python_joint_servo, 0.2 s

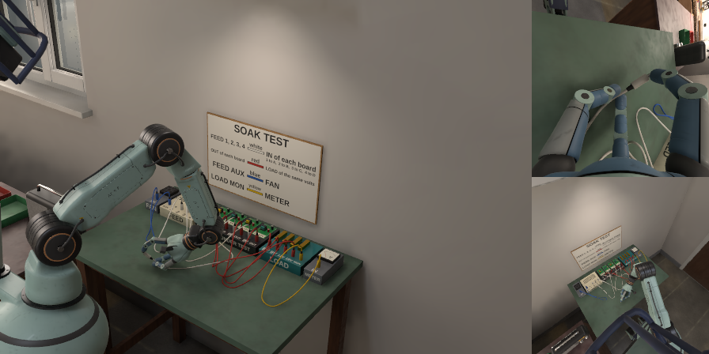R joints 21 45 108 41 67 -108, 331 10 26, -30 72 -63, 67 63 39, 33, tips 0 -8 147, 47 27 147, -8 6 147. Torso joints 262. Base. Camera -738 -1161 1131, 74 51 -45, 58 -81 3
arm.servo_j([0.362, 0.789, 1.889, 0.710, 1.166, -1.884])
arm.gripper.move(0.033)
arm.move_thumb(0.000, -0.008, 0.147)
arm.move_index(0.047, 0.027, 0.147)
arm.move_middle(-0.008, 0.006, 0.147)
torso.move(0.262)
base.move(0.000, 0.000, 0.000)

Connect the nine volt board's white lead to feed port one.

arm.servo_j([0.364, 0.790, 1.885, 0.707, 1.168, -1.882])
arm.gripper.move(0.029)
arm.move_thumb(0.000, -0.006, 0.145)
arm.move_index(0.048, 0.027, 0.147)
arm.move_middle(-0.006, 0.003, 0.145)
